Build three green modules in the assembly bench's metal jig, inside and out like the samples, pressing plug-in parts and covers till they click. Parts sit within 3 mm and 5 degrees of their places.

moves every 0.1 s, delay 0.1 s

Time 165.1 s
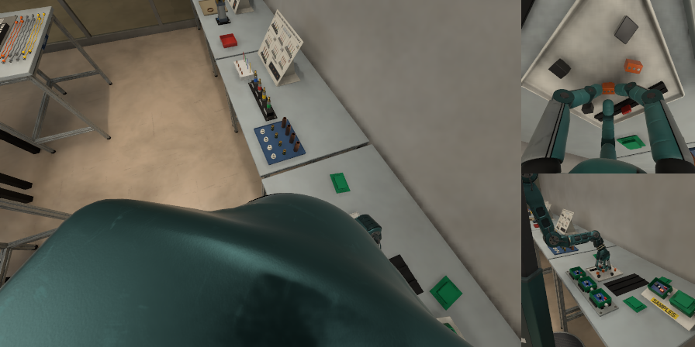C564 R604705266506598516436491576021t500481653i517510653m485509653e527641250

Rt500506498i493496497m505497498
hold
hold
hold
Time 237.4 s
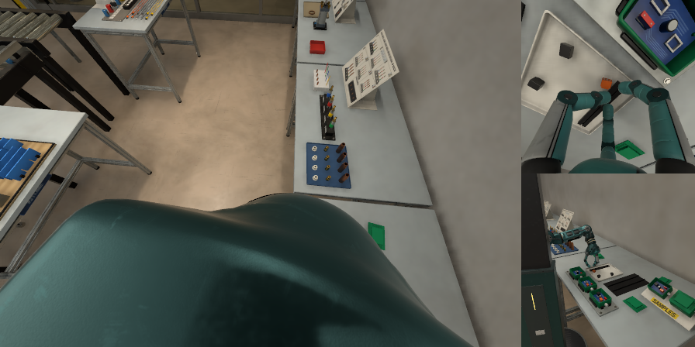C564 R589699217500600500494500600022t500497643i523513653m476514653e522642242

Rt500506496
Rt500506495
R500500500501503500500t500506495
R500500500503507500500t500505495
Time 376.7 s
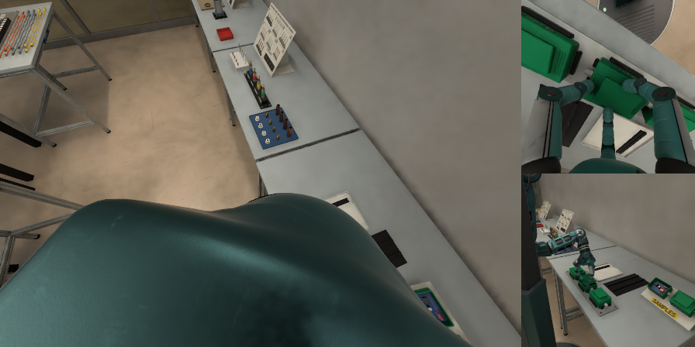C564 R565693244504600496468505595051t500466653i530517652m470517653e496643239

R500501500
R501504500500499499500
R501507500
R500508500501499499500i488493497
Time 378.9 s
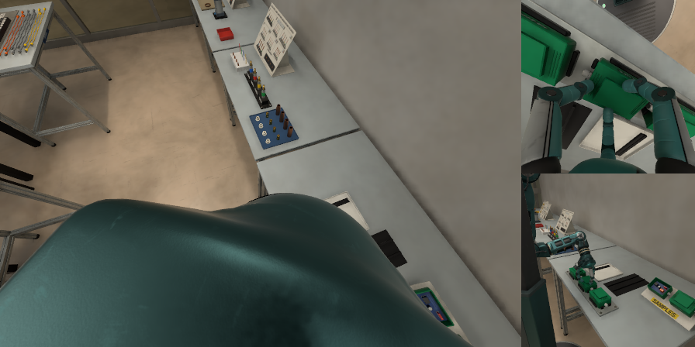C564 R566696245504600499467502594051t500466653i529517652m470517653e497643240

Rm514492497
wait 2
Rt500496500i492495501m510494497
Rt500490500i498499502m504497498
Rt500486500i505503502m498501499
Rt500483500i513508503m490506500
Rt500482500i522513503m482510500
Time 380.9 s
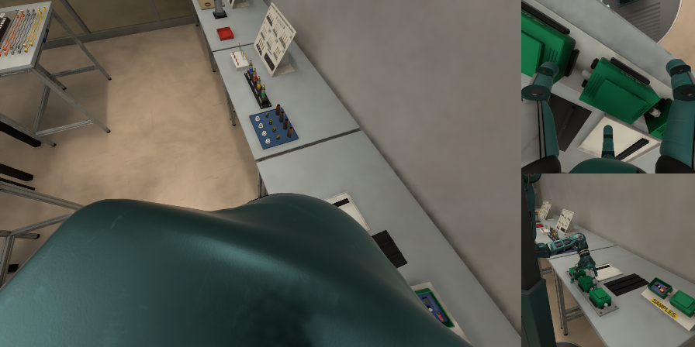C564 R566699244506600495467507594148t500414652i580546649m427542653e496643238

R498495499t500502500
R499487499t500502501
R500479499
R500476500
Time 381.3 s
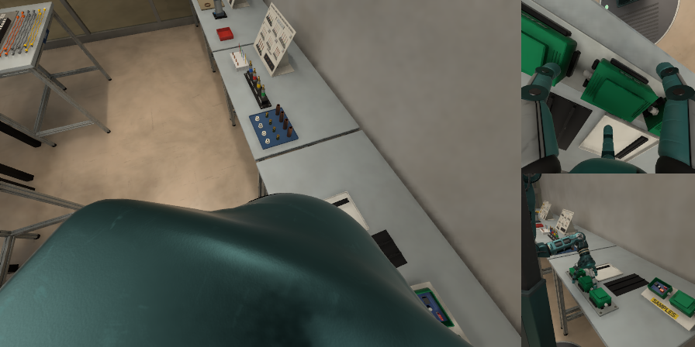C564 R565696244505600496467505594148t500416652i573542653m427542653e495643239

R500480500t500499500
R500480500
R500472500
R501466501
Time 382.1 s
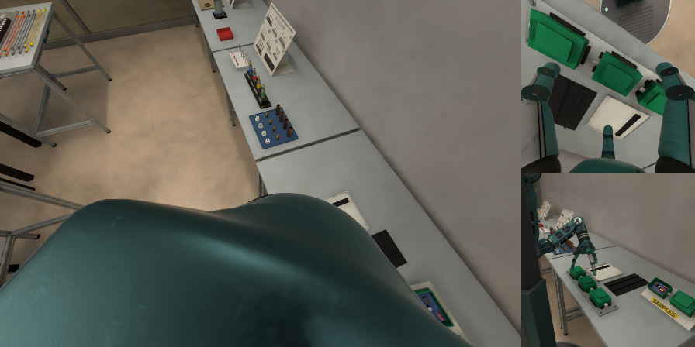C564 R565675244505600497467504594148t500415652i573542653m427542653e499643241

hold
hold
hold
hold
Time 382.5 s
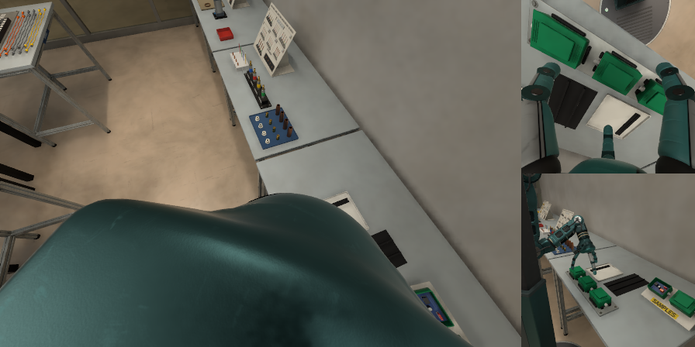C564 R565675244505600497467504594148t500415652i573542653m427542653e500643241

hold
hold
hold
hold
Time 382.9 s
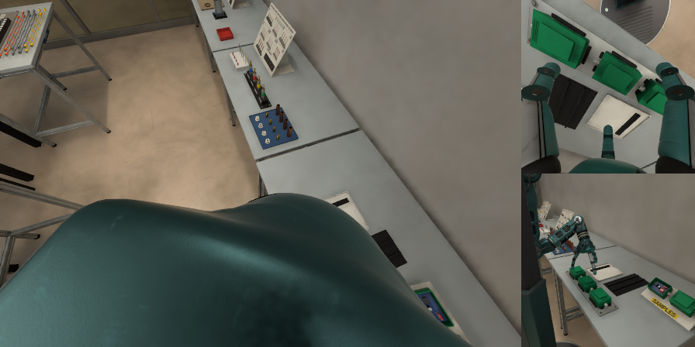C564 R565675244505600497467504594148t500415652i573542653m427542653e500643241

done
